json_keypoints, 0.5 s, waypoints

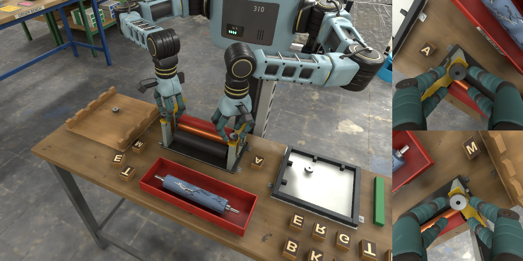R 494 -102 964, 0 0 -100, -54 -84 0, 32, tips 18 -24 131, 19 24 131, -19 24 131, -19 -24 131. L 492 105 963, 0 0 -100, 66 -75 0, 33, tips 19 24 131, 19 -24 131, -19 -24 131, -19 24 131. Base. Camera 1025 273 1469, -65 -35 -67, -46 89 -1
{"right": {"points": [494.0, -101.8, 1083.7, 508.5, -79.4, 963.7, 480.3, -123.6, 963.6], "thumb": [18.4, -24.3, 131.0], "index": [18.6, 24.3, 131.2], "middle": [-18.6, 23.7, 130.6], "ring": [-18.6, -23.9, 131.0]}, "left": {"points": [492.9, 105.3, 1082.6, 509.7, 85.4, 962.5, 475.1, 124.9, 962.6], "thumb": [18.6, 24.3, 131.2], "index": [18.6, -24.5, 131.2], "middle": [-18.6, -24.0, 131.1], "ring": [-18.6, 23.6, 131.1]}, "base": [0.0, 0.0, 0.000]}

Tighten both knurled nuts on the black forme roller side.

{"right": {"points": [495.8, -122.7, 1083.5, 479.1, -103.0, 963.4, 512.5, -143.4, 963.6], "thumb": [18.4, -24.2, 131.1], "index": [18.6, 25.3, 131.2], "middle": [-18.6, 24.1, 130.7], "ring": [-18.6, -23.7, 130.6]}, "left": {"points": [514.5, 99.4, 1082.4, 538.1, 109.9, 962.3, 489.7, 89.6, 962.5], "thumb": [18.6, 24.2, 131.2], "index": [18.6, -24.6, 131.1], "middle": [-18.6, -24.2, 131.2], "ring": [-18.6, 23.9, 131.2]}, "base": [0.1, 0.0, 0.000]}
